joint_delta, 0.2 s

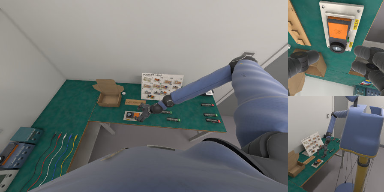R joints 75 40 -128 126 -7 -36 -31, 508 13 119, 27 56 -78, -96 22 -17, 60, tips 0 -42 169, 15 41 170, -15 41 170. Torso joints 890. Base. Head -5 55. Camera 128 -13 935, 57 -5 -82, -9 -100 0

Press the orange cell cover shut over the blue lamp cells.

R471538498507595526403501t500499500i500500500m500501500 B500500500
